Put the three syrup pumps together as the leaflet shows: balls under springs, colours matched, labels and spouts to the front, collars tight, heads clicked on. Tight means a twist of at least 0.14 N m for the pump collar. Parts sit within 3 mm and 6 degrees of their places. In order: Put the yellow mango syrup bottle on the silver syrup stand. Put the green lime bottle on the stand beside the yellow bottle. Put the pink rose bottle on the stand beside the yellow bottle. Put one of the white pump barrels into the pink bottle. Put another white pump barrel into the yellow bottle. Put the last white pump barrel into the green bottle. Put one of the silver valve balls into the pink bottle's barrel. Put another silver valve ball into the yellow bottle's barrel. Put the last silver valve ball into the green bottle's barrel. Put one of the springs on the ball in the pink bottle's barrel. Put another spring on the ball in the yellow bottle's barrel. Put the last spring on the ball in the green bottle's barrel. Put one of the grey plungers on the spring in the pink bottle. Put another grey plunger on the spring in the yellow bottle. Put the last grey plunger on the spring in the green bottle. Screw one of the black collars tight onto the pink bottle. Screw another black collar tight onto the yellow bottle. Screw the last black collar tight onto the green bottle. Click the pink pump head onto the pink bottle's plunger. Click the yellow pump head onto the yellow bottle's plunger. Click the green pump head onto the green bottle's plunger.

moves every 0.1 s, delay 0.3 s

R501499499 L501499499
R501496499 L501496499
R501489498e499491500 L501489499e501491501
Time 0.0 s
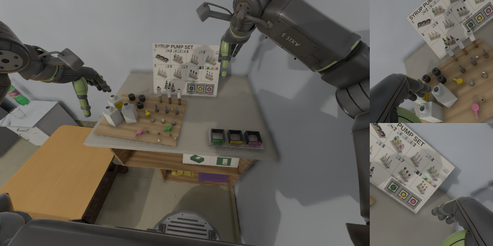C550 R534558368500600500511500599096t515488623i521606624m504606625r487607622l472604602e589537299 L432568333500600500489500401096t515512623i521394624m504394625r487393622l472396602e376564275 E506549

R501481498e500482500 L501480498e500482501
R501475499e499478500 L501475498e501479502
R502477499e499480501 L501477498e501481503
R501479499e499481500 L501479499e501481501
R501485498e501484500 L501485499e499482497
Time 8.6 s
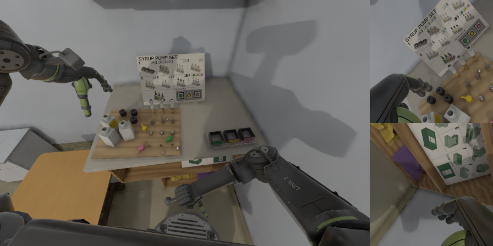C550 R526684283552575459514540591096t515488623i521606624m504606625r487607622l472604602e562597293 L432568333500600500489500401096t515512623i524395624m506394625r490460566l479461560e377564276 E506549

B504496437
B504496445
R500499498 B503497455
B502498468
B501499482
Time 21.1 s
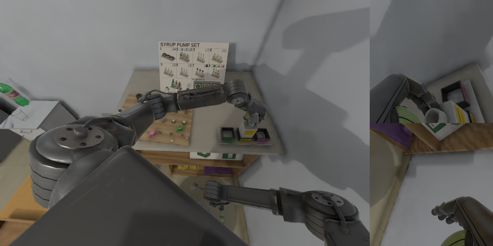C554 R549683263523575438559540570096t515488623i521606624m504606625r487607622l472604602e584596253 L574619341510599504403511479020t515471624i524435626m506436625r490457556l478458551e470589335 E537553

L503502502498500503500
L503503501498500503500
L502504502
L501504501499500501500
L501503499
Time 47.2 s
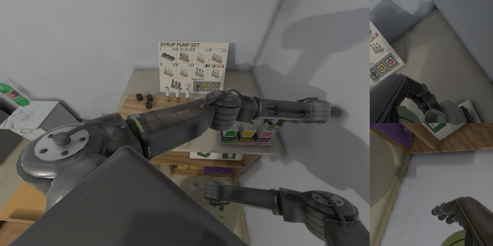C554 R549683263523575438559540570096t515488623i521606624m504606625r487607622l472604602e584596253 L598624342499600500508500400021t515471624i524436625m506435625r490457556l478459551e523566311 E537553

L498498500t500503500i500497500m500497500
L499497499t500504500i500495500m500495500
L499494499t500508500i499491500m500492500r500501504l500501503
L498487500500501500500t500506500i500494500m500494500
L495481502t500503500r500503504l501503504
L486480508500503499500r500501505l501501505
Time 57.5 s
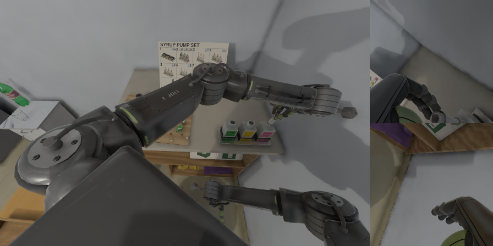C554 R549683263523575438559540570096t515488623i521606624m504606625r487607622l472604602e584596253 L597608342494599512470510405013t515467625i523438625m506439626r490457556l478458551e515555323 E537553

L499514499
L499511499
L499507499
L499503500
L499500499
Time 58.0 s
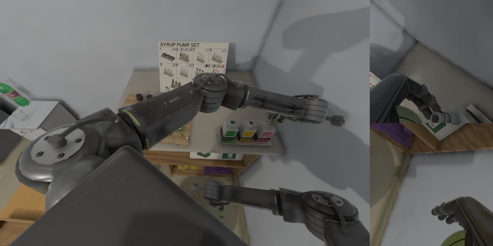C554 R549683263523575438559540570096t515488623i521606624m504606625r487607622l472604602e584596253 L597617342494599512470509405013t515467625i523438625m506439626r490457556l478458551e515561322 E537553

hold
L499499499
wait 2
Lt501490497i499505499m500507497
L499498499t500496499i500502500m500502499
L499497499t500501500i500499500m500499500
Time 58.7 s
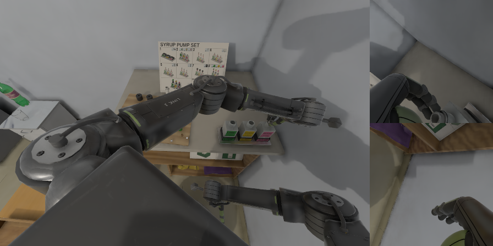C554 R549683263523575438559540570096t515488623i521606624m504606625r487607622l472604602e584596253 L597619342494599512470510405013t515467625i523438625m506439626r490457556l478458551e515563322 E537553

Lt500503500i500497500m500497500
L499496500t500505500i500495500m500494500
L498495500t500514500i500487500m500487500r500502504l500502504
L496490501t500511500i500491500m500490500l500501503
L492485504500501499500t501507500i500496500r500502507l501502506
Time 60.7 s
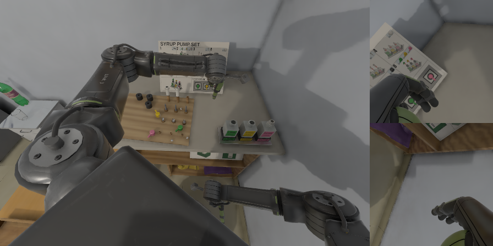C554 R549682262523575438559540570096t515488623i521606624m504606625r487607622l472604602e585595253 L535608379498600506461504408039t515480625i524427626m506426626r490460566l478461559e451555346 E537553

L448503529499502499500e465496487
L449504529499502499500e469494487
L451506528499502499500
L458508524499502500500
L468510518499502500500
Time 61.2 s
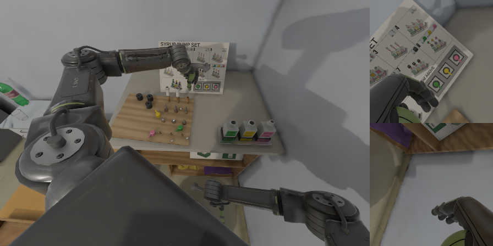C554 R550682263523575438559540570096t515488623i521606624m504606625r487607622l472604602e585596253 L506610395499600503457502410039t515480625i524427626m506426626r490460566l478461559e427555340 E537553

L483513509
L494513502
L499507499500500500500
hold
hold
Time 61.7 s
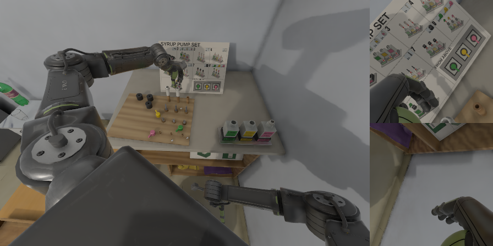C554 R550682262523575438559540570096t515488623i521606624m504606625r487607622l472604602e585595253 L489616406500600500454500411039t515480625i524427626m506426626r490460566l478461559e419554335 E537553

hold
hold
L501499499
L502498498
hold
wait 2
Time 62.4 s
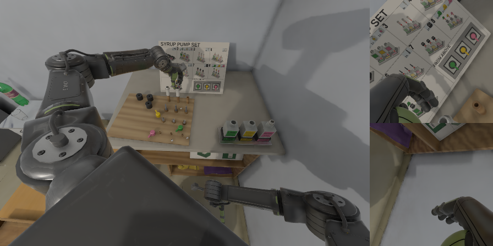C554 R550682262523575438559540570096t515488623i521606624m504606625r487607622l472604602e585595253 L489618406500600500455500411039t515480625i524427626m506426626r490460566l478461559e419555335 E537553

L500503499t500494500i500506500m500506500
L499508498
L499510498t500494500i500506500m500506500
L499509498t500494500i500506500m500506500
L500507498t500495500i500506500m500506500
L501504498t500495500i500506500m500506500
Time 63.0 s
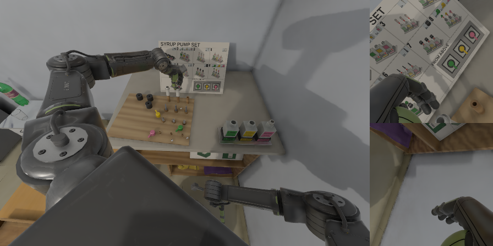C554 R550682262523575438559540570096t515488623i521606624m504606625r487607622l472604602e585595253 L489620405500600500454500411029t515475625i524432626m506431626r490460566l478461559e419555335 E537553

Lt500495500i500506500m500506500
Lt500497500m500506500
Lt500499499i500501499m500506499
Lt500492498i499504499m500503498
Lt501486496i499505498m500504497r500500497l501500498
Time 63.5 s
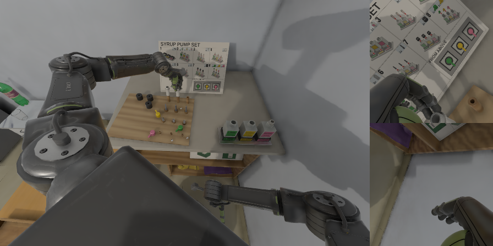C554 R550682263523575438559540570096t515488623i521606624m504606625r487607622l472604602e585595253 L489623405500600500454500411016t515470625i524439626m506440626r490460566l478461559e420556336 E537553

Lt501485496
L500497499i499506498m499506497r500500497l501500497
L500488498t501488497m499507497r500500497
L500477498r500500497l500500498
L500465498r500500497l500500498
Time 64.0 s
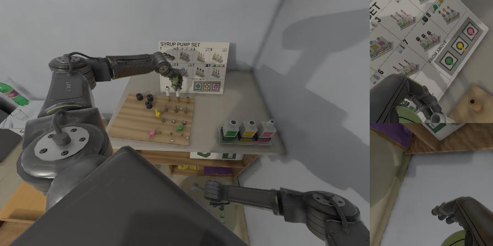C554 R550682263523575438559540570096t515488623i521606624m504606625r487607622l472604602e585595253 L489623405500600500454500411014t515469625i524440626m507439626r490460564l479461557e420556336 E537553

L502459498
L509462492500501500500t502488497r500499497l500499498
L519467485e504490503
L532472477499501500500
L542475470499502500500t502489497i498507498r500499498l500499498
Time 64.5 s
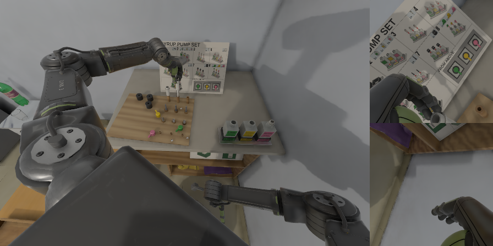C554 R550682262523575438559540570096t515488623i521606624m504606625r487607622l472604602e585595253 L490608405500600500455500411013t515468625i524440626m506440626r490460560l479460554e418553335 E537553

L547479465
L548481464500501500500t502487496i498508497m500507497
L549485464500501501500t502486496i499509497r499499499e530494514
L549486464500502500500t502484495m500508496e534492512
L549487463i498509497r499498499
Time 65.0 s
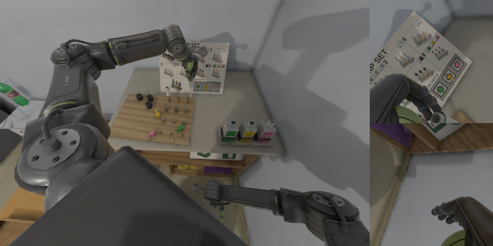C554 R550683262523575438559540570096t515488623i521606624m504606625r487607622l472604602e585596252 L507596392500600500452500412013t515468625i524439626m506440626r490459557l478459552e425550339 E537553

L549489463500501500500
L550489463500501500500
L550491463500502500500e550493505
L550493463e551493502
L549494463500501500500e551496499
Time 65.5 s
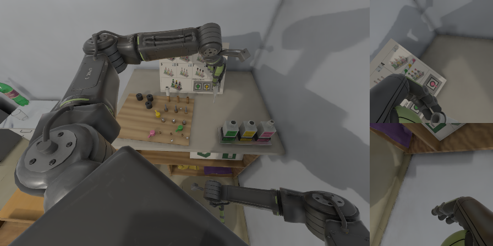C554 R549682263523575438559540570096t515488623i521606624m504606625r487607622l472604602e585595253 L536588371500600500450500413013t515468625i524440626m506440626r490457556l478459551e444547345 E537553

L550496464500502500500e552497495
L548500465e551497491
L541503468500501500500
L533504474
L520510485500501500500
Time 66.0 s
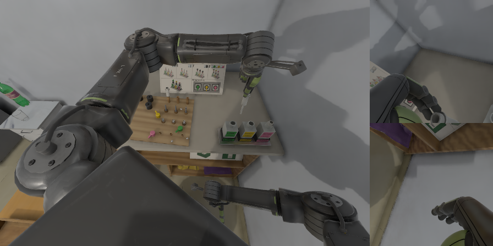C554 R549684263523575438559540570096t515488623i521606624m504606625r487607622l472604602e584596253 L561587354500600500448500415013t515468625i524440626m506440626r490457556l478459551e471545346 E537553

L508513494
L501509498
hold
hold
hold
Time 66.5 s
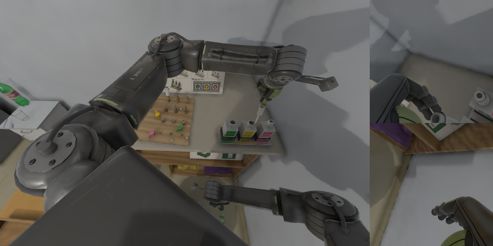C554 R549683263523575438559540570096t515488623i521606624m504606625r487607622l472604602e584596253 L576591343499600500447500415013t515468625i524440626m506440626r490457556l478459551e487546342 E537553

L500499499502500500500
L500500499505500501500
L500501498506500502500
L500501498506500502500
L499502498505500502500
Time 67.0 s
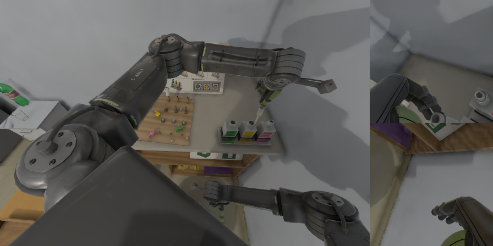C554 R549683263523575438559540570096t515488623i521606624m504606625r487607622l472604602e584596253 L576592343499600502447501415013t515468625i524440626m506440626r490457556l478459551e487547342 E537553

L499503498505500502500
L499510498
L500517498501500501500t503485495i498510497m500505498
L499522499e502509499
L497532500e500512500
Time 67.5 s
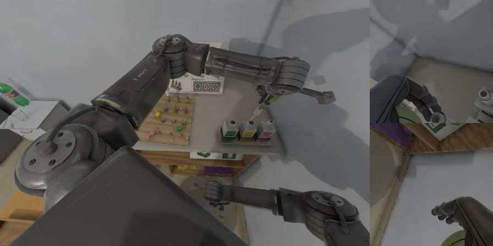C554 R549683263523575438559540570096t515488623i521606624m504606625r487607622l472604602e584596253 L576593343496599512447508416011t515468624i524440626m506443624r490457556l478459551e490546340 E537553

L496540501
L495546503
L501502505499500500500
R501501504
hold
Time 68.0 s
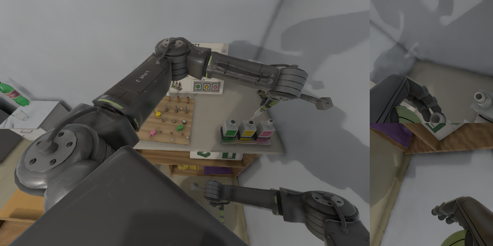C553 R550682264523575438559540571096t515488623i521606624m504606625r487607622l472604602e585596256 L579595344500599515446512417012t515469624i524441625m506444621r490457556l478459551e492548343 E537553

Lt501485496m500505498
L498495496501500500500
hold
L499498498500500499500t501490497i499508497m500504498
L497500500498500498500
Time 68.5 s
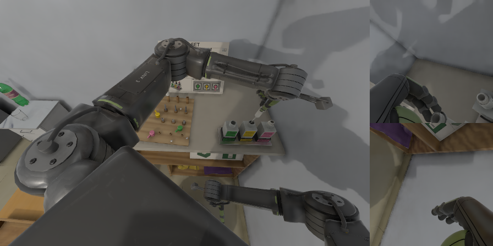C554 R549682262523575438559540570096t515488623i521606624m504606625r487607622l472604602e584595252 L578596343499599513446511416011t515468624i524439626m506444624r490457556l478459551e490548339 E537553

L494500500497500497500
L493500499496500496500
L494500497496500497500
L496502497
L499505499
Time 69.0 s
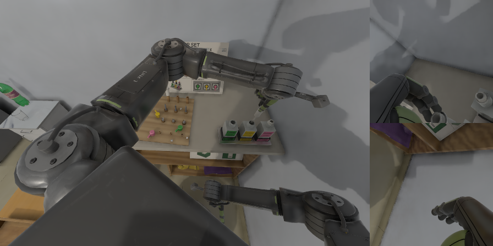C554 R549682263523575438559540570096t515488623i521606624m504606625r487607622l472604602e584596253 L576596343502599511446510416011t515468624i525440626m506444624r490457556l478459551e488548341 E537553

L500512500e500503500
L500517499
L500515499
L499511499t502489497i498507498
L499506499
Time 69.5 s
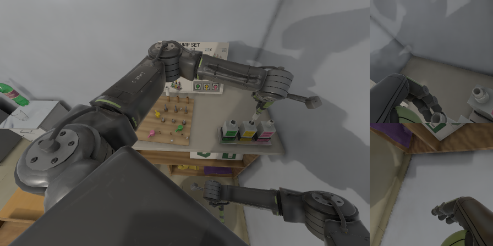C554 R549682263523575438559540570096t515488623i521606624m504606625r487607622l472604602e584595253 L575600343504600508446509416011t515469624i525440626m506444624r490457556l478459551e486550342 E537553

L500503499
hold
hold
hold
L499500499499500500500
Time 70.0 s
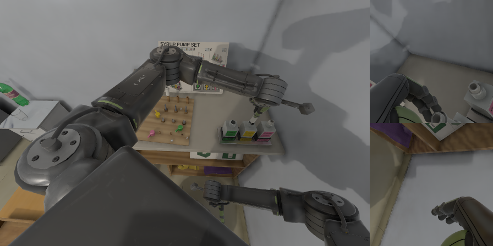C554 R549682263523575438559540570096t515488623i521606624m504606625r487607622l472604602e584595253 L575605343504600508447509416012t516468624i524439626m506444624r490457556l478459551e486553342 E537553

L500502500497500500500
L500503502496500500500
L500503502496500500500
L500504501
L500504499
L500504499
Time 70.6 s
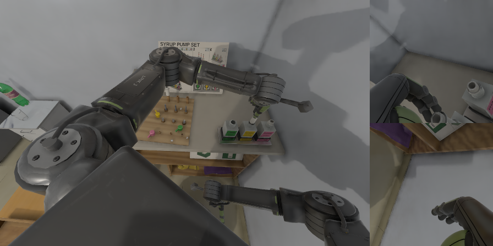C554 R549682263523575438559540570096t515488623i521606624m504606625r487607622l472604602e584595253 L575606343504600503446505416012t516469624i524439626m506444624r490457556l478459551e485554342 E537553

L500505498
L499505499
L499505499
L500504499
L500504499t502489498m499504498
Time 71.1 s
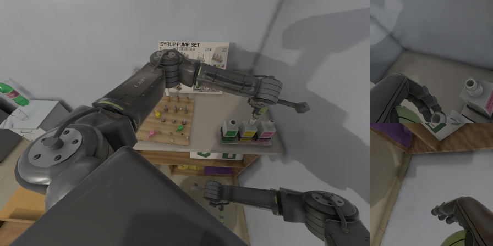C554 R549682263523575438559540570096t515488623i521606624m504606625r487607622l472604602e584595253 L576609344504600502446504416012t516469624i524439626m506444624r490457556l478459551e485556342 E537553

L500504499
L500504499
L500504499
L499505499
L499505499
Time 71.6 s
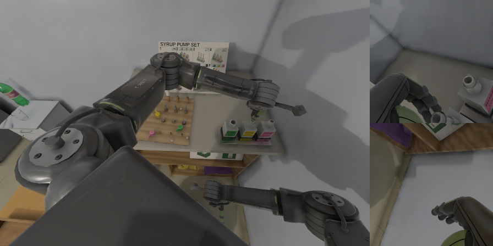C554 R549682263523575438559540570096t515488623i521606624m504606625r487607622l472604602e584595253 L575612344504600502446504416011t516468625i524439626m506445623r490457556l478459551e485558342 E537553

L499504499
L500504499
L500504499
L500504499
L500504499e503499499
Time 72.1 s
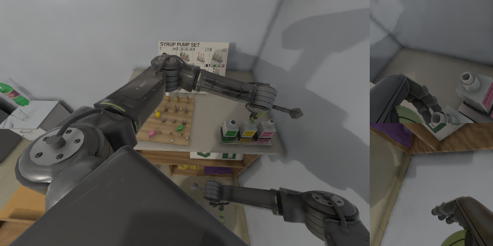C554 R549682263523575438559540570096t515488623i521606624m504606625r487607622l472604602e584595253 L575615344504600502446504416011t516468625i524439626m505445623r490457556l478459551e485559342 E537553

L499505499
L499504499
hold
hold
Lt501492498i499506499
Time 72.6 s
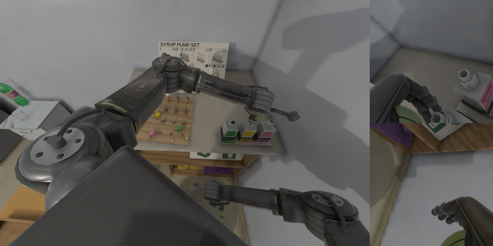C554 R549683263523575438559540570096t515488623i521606624m504606625r487607622l472604602e584596253 L575619344504600502446504416011t516468625i524439626m505445623r490457556l478459551e485560341 E537553

L500499499t500498500i500502500m500501500
L500498499t500501500i500499500m500499500
Lt500504500i500497499m500496500
L500497499t500505499i500495499m500494500
L499494499t499513499i500486499m500483501r500501502l500501504
L496488501t499510500i499489500r500502506l500501503
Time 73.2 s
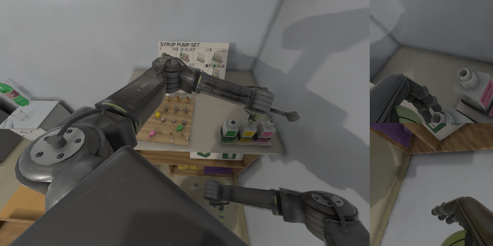C554 R549683263523575438559540570096t515488623i521606624m504606625r487607622l472604602e584596253 L575619344504600502446504416012t516469625i525439627m505445623r490457556l478459551e485560341 E537553

L491484504500500501500t499506500i499494500m501490502r500501504l501502506
L479483512m501497501r500501506l501501504
L465485521500501500500t500499500m501499501r500501505l500500503
L453488528l500500502e450490511
L447490532500501500500e444489508
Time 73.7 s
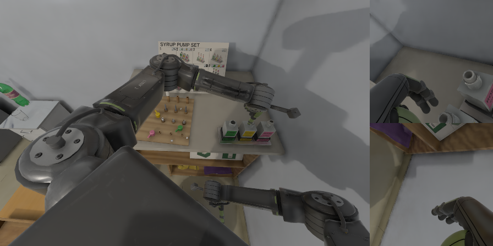C554 R549683263523575438559540570096t515488623i521606624m504606625r487607622l472604602e584596253 L574615345503600502446503416039t515481625i524426626m506428625r490459560l478460555e483558342 E537553

L445492533r500500501
L446494532499501501500l501500501
L447495532
L447496532500501501500e450493491
L446497532
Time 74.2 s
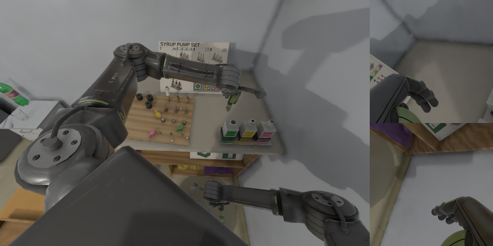C554 R549682262523575438559540570096t515488623i521606624m504606625r487607622l472604602e584596253 L549609360503600502445503416038t515480625i524427626m507427626r490460565l478461559e457554346 E537553

L446497533
L446499533
L446500533500501501500
L446501533
L447502533e475497485
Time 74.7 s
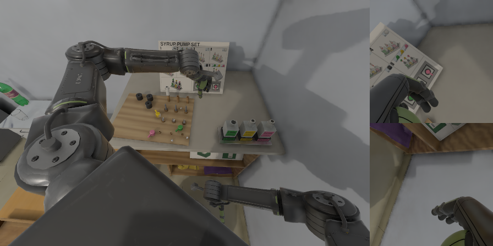C554 R549682263523575438559540570096t515488623i521606624m504606625r487607622l472604602e585595253 L519607379502600501444502417038t515480625i524427626m507427626r490460566l479461559e429551341 E537553

L447504532501501500500e479495487
L448505531e485499489
L455508527500501501500e491501494
L465511521e497503497
L480513512
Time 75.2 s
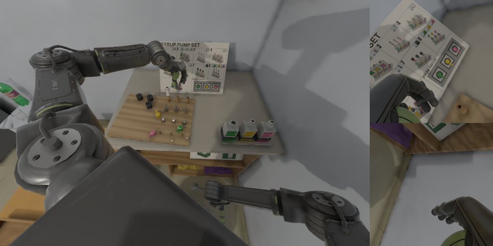C554 R550683263523575438559540570096t515488623i521606624m504606625r487607622l472604602e585596253 L490610397501600501443501418038t515480625i524427626m507427626r490460566l479461559e413551332 E537553

L492514503
L499508499
hold
hold
L501503498t500493500i500505500m500505500
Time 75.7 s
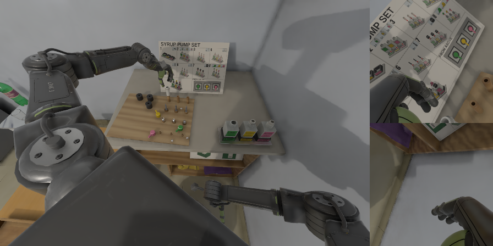C554 R550682262523575438559540570096t515488623i521606624m504606625r487607622l472604602e585596252 L474616407500600500442500419038t515480625i524427626m507427626r490460566l479461559e411552330 E537553

L501508498
L501510498i500506500m500506500
L500510499t500494500i500506500m500506500
L500507499t500494500i500506500m500506500
L501504498i500506500m500506500
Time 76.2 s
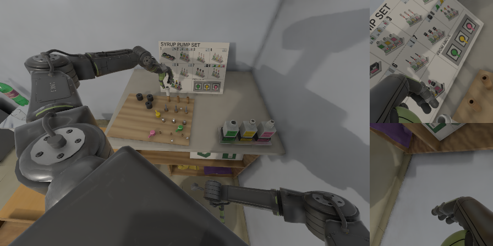C554 R550682263523575438559540570096t515488623i521606624m504606625r487607622l472604602e585595253 L474619407500600500442500419030t515475625i524430626m507431626r490460566l479461559e412553330 E537553

Lt500494500i500506500m500506500
Lt500499500i500501500m500506500
Lt500497499i500502499m500501499
Lt500491497i499504499m500503498r500500499l500500499
Lt501485495i499506498m499505497r500500497l500500497
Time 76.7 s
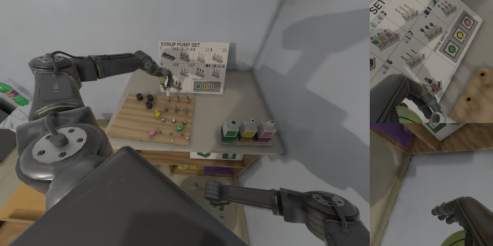C554 R550682262523575438559540570096t515488623i521606624m504606625r487607622l472604602e585595253 L474623407500600500442501419016t515469625i524438626m507439626r490460566l479461559e412554331 E537553

L500499499t501488496
L500497498t501489497r500500497l501499497
L500487498i499507498r500500497l501499498
L500474498l501499498
L501463498r500500497l500500498
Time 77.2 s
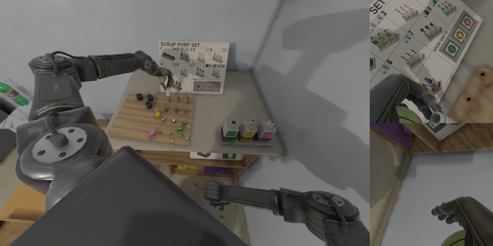C554 R550682262523575438559540570096t515488623i521606624m504606625r487607622l472604602e585596253 L474623407500600500442501419013t515467624i524438626m506439626r490460563l478461557e412554331 E537553

L503458497t502489497l500500498
L513460489i498508498r500499497l500500498
L524466479t502488497l500499498
L537471469t502487496i498510497r500499498l500499498
L546475463500499500500t502486496m500503499r500499498e510493508
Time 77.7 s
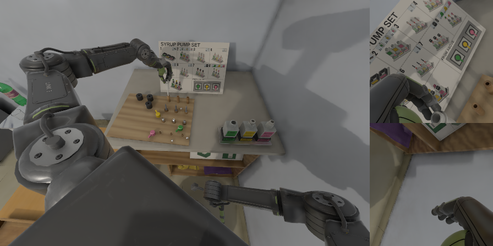C554 R550682262523575438559540570096t515488623i521606624m504606625r487607622l472604602e585595253 L475609407500600501442501419013t515467624i524438626m506440625r490460560l479460554e410551329 E537553

Re498498501 L550479460i498511496e515492511
L550482460499499500500r500499499
L550486459499499501500r500499499
L550486459
L551488459500499500500e537492518
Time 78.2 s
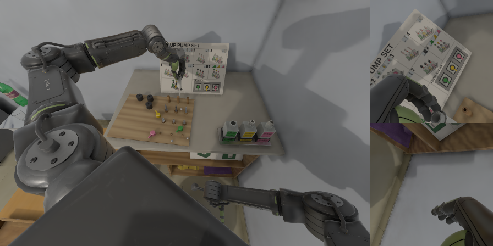C554 R550683263523575438559540570096t515488623i521606624m504606625r487607622l472604602e585596253 L495595391501600501443501418011t515466624i524438626m506443624r490458556l478459551e413549332 E537553

L551489459e543492518
L551491458499499500500e546491516
L552493458499499500500
L551495459
L550496460500499500500
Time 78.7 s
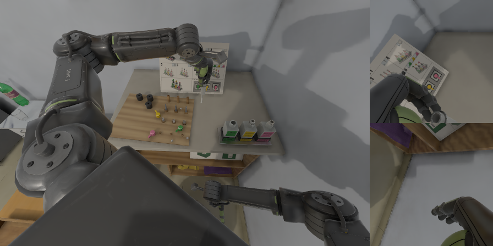C554 R549683263523575438559540570096t515488623i521606624m504606625r487607622l472604602e585596253 L522588370500600501445501417011t515466624i523438626m506443624r490457556l478459551e431545341 E537553

L545502464
L537506470500499500500e545498499
L522510481
L509512491
L501509497
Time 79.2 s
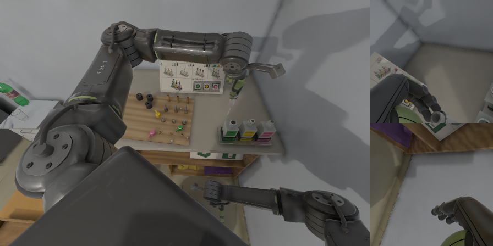C554 R549682263523575438559540570096t515488623i521606624m504606625r487607622l472604602e584595253 L549586348500600500446500416011t515466624i523438626m506443624r490457556l478459551e460542346 E537553

hold
L500499499
hold
hold
L500499498
